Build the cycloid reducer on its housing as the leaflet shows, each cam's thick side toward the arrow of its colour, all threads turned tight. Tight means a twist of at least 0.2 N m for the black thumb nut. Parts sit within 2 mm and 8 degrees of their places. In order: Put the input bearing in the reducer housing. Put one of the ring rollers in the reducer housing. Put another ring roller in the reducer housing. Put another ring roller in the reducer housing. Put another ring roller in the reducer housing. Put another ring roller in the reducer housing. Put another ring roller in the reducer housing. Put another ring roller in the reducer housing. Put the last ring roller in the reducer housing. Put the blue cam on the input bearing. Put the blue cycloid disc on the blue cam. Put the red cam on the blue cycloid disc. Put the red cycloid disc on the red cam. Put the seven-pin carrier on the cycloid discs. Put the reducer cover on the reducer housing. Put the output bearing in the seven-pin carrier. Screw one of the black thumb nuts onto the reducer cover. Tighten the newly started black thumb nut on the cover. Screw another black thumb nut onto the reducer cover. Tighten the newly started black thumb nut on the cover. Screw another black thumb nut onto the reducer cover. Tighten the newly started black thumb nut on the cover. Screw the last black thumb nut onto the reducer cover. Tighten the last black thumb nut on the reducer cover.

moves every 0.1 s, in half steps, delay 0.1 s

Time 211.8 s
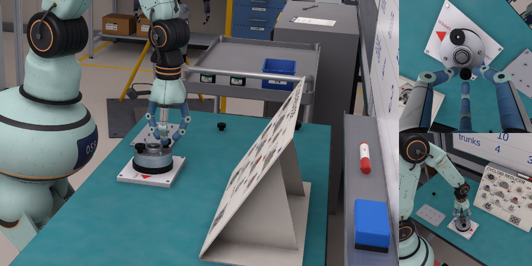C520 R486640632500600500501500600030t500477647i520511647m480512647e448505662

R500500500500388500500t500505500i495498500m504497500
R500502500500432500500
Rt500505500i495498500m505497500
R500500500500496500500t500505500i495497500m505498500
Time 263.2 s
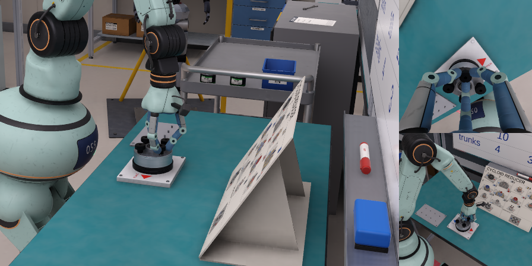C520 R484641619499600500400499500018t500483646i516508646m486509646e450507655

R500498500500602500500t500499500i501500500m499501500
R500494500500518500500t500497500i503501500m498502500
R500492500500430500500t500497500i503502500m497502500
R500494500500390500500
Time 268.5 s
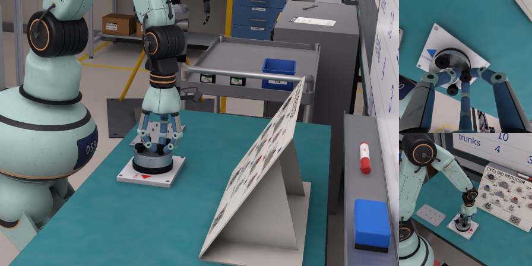C520 R484641619500600500479500402019t500482645i516509646m485509646e450507655

R500498500500618500500
R500498500500618500500
R500500500500618500500
R500500500500620500500
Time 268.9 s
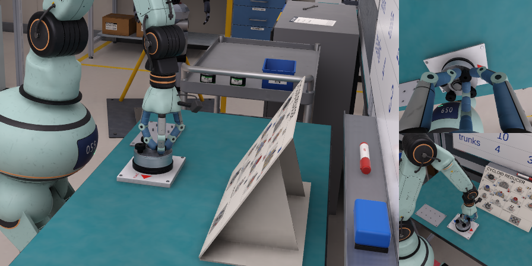C520 R484641619500600500411500455019t500482645i516508646m486509645e450507655

R500500500500620500500t500509496i487494493m510492494
R500498500500618500500t500503499i495498498m504497498
R500496500500600500500t500499500i501501500m499501500
R500494500500520500500t500497500i503501500m498502500
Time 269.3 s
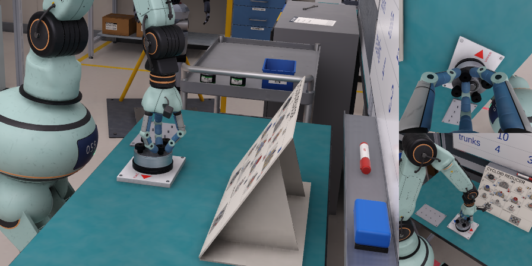C520 R484641619500600501408500540020t500481646i516509646m485510646e450507655

R500492500499432502500
R500494500497390501500
R500498500500382500500i501501500m498500500
R500500500500382500500t500499500i501502500
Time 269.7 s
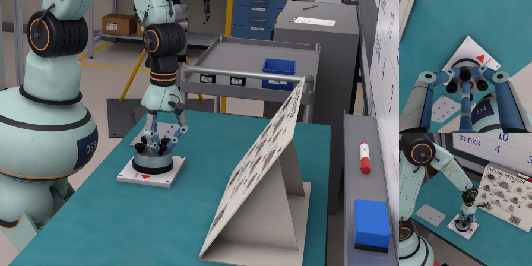C520 R484640619499600500400499493025t500479646i519509646m483511645e449507656

R501500498500380500500m497500501
R500500500500380500500t500499501i501501501
R500500500500382500500t500499501m498501501
R500500500500382500500
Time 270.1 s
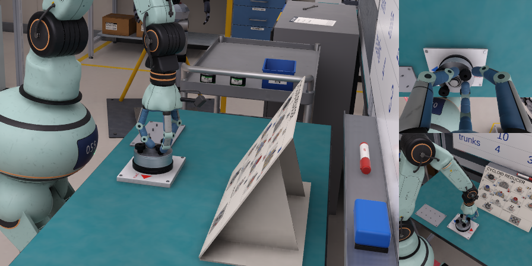C520 R484640619500600499444499417029t500477646i520511646m481511646e449507656

R500500500500382500500
R500500500500382500500
R500500500500382500500
R500500500500380500500
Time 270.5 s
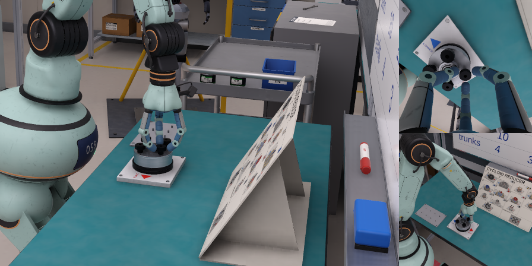C520 R484640619500600499529499404030t500477647i520511647m480512647e449507656

R500500500499382502500
R500500500499382502500
R500500500500382500500
R500500500500382500500
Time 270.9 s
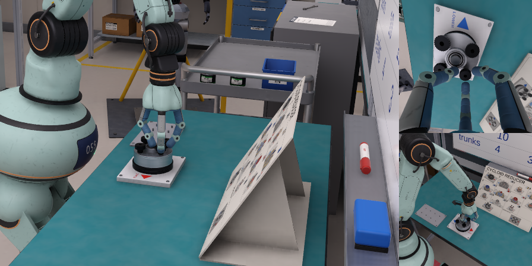C520 R484640619500600499593499463030t500477647i520511647m480512647e449507656

R500500500500382500500
R500500500499382502500
R500500500499380502500
R500500500500380500500
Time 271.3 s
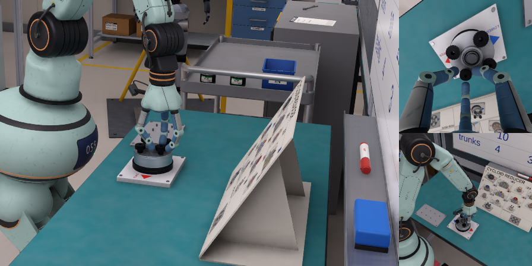C520 R484640619500600500587500550030t500477647i520511647m480512647e449507656

R500500500500382500500
R500500500500382500500
R500500500500382500500
R500502500500382500500
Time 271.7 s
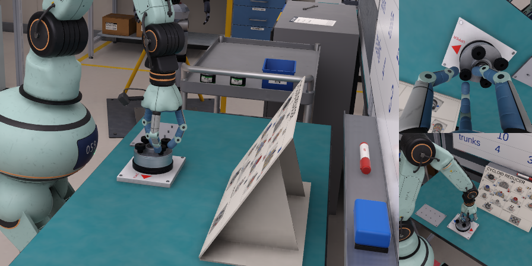C520 R484640619500600501515499599030t500477647i520511647m480512647e449507656

R500506500500388500500t500506500i495497500m504497500
R500506500498432499500
R500504500498476499500t500506500i495497500m505497500
Rt500500499i499500500m505497500
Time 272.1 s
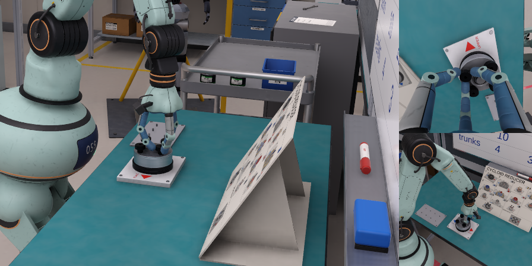C520 R484641619500600500453500588023t500481647i517510647m483510647e450507655

Rt500504498i494497497m505498498
R500502500t500510495i488493493m511494493
R500502500t500514494i484490491m515492491
R500502500500508500500t500511495i487492493m512494493
R500500500500550500500
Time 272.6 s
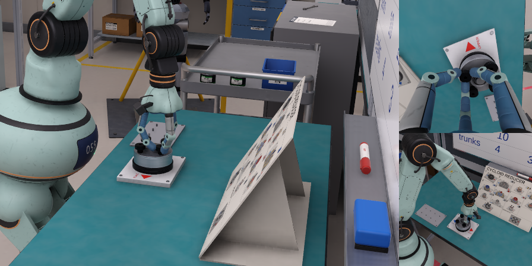C520 R484641619500600500452500588020t500482646i516509646m484509646e450507655

R500500500500596500500t500510496
R500500500500614500500t500511496i485493493m512492494
R500500500502618501500t500512495i483494492m513490493
R500502500501620498500m512488492
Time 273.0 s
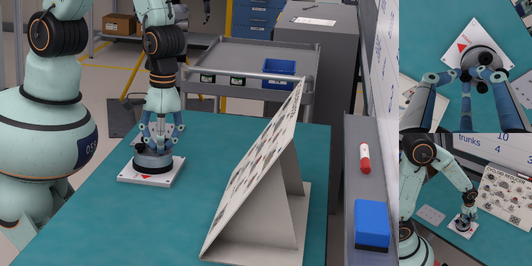C520 R484641619500600500509500600019t500483646i517505646m486511646e450507655

R502502501500618500500t500513494i481495491m514487491
R502502501500620500500t500514493i480495490m515486490
R501502498500620500500
R501500498500620500500i481495491
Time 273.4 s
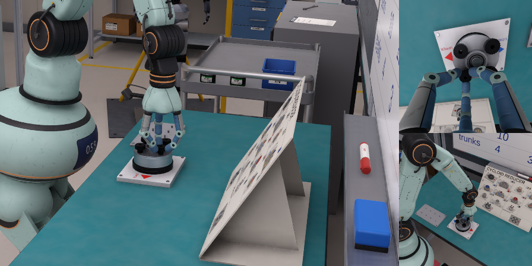C520 R484641619500600500584500555018t500483646i516507646m485510646e450507655

R501500498500618500500
R501500498499620497500
R501500498499618497500
R502502501500618500500i480492489m513488491
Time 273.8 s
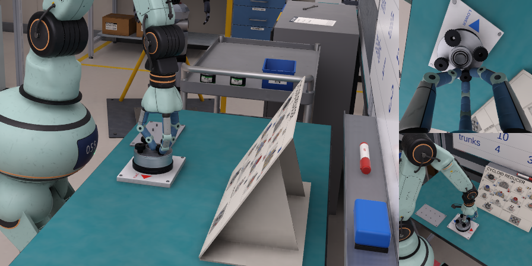C520 R484641619500600500595500468018t500483646i516509647m486509646e450507655

R503502499500618500500
R501502498500618500500
R500500500500620500500i482491490m516489490
R500502500498618499500
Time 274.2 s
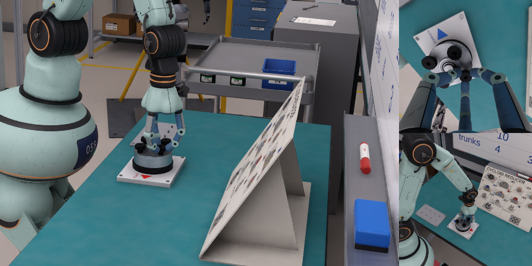C520 R484641619499600500535500406018t500483646i515509646m484508646e450507655

R501502498498620499500
R501500498500618500500
R498500499500620500500
R498500499498618499500
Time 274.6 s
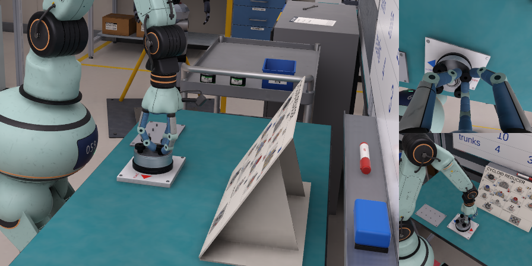C520 R484641619499600500448500415018t500483646i515509646m484508646e450507655

R500500500498620499500
R500500500500620500500
R500500500500618500500t500510495i486493493m512492494
R500498500500618500500t500504498i495498498m504497498
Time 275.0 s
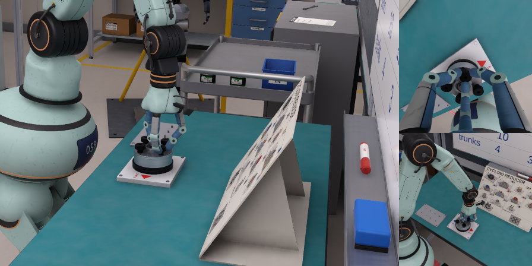C520 R484641619499600500400499499018t500483646i515508646m485508646e450507655

R500498500500602500500t500499500i501501500m499500500
R500494500500520500500t500497500i502502500m497501500
R500492500500432500500t500496500i503502500m496501500
R500494500500390500500
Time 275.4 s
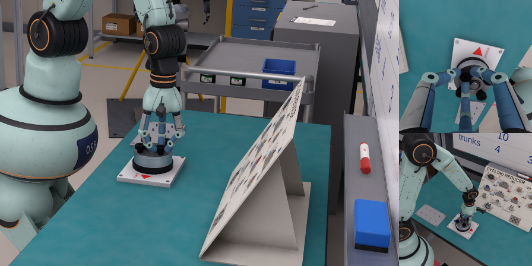C520 R484641619499600501410499544023t500481647i517510647m483509646e450507655

R500498500500382500500i502501500m499501500
R500500500500380500500t500499500
R500500500500380500500t500499500m500501500
R500500500500380500500i501501500
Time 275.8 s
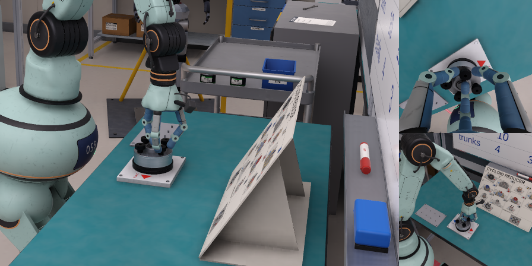C520 R484640619499600500408499461028t500478646i519511647m481510646e449507656

R500500500500380500500
R500500500500382500500
R500500500500382500500
R500500500500382500500
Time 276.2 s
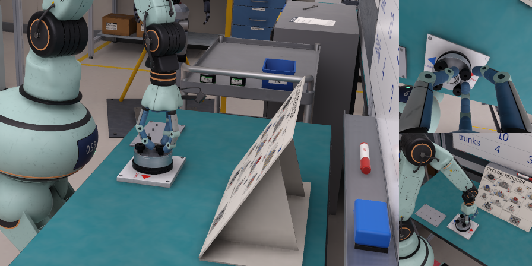C520 R484640619499600499474499403030t500477647i520512647m481511646e449507656

R500500500500382500500
R500500500500382500500
R500500500500382500500
R500500500500382500500m499501501
